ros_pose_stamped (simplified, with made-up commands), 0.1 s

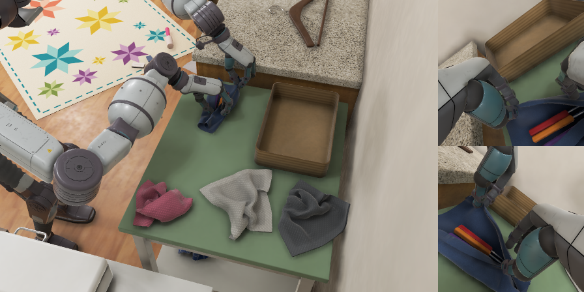R 745 167 46, 26 5 -96, 95 17 26, 24, tips 22 36 153, 30 80 155, 6 81 155. L 796 295 72, 0 0 -100, -100 5 0, 0, tips 23 -51 151, 31 -69 154, 7 -64 152. Camera 1004 -855 1079, -16 63 -76, 97 23 -1
right_pose: {position: {x: 0.7452, y: 0.1673, z: 0.0460}, orientation: {x: 0.637, y: 0.759, z: 0.103, w: 0.083}}
right_gripper: {position: 0.0240}
right_thumb: {thumb_x: 0.0216, thumb_y: 0.0360, thumb_z: 0.1532}
right_index: {index_x: 0.0299, index_y: 0.0798, index_z: 0.1546}
right_middle: {middle_x: 0.0057, middle_y: 0.0809, middle_z: 0.1547}
left_pose: {position: {x: 0.7958, y: 0.2949, z: 0.0724}, orientation: {x: 0.691, y: -0.723, z: 0.000, w: 0.003}}
left_gripper: {position: 0.0000}
left_thumb: {thumb_x: 0.0231, thumb_y: -0.0513, thumb_z: 0.1513}
left_index: {index_x: 0.0313, index_y: -0.0686, index_z: 0.1543}
left_middle: {middle_x: 0.0067, middle_y: -0.0644, middle_z: 0.1524}

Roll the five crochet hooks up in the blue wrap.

right_pose: {position: {x: 0.7477, y: 0.1668, z: 0.0464}, orientation: {x: 0.637, y: 0.759, z: 0.103, w: 0.083}}
right_gripper: {position: 0.0161}
right_thumb: {thumb_x: 0.0216, thumb_y: 0.0399, thumb_z: 0.1532}
right_index: {index_x: 0.0299, index_y: 0.0749, index_z: 0.1546}
right_middle: {middle_x: 0.0057, middle_y: 0.0755, middle_z: 0.1547}
left_pose: {position: {x: 0.7958, y: 0.2949, z: 0.0725}, orientation: {x: 0.691, y: -0.723, z: 0.000, w: 0.003}}
left_thumb: {thumb_x: 0.0251, thumb_y: -0.0735, thumb_z: 0.1419}
left_index: {index_x: 0.0293, index_y: -0.0499, index_z: 0.1462}
left_middle: {middle_x: 0.0069, middle_y: -0.0594, middle_z: 0.1495}
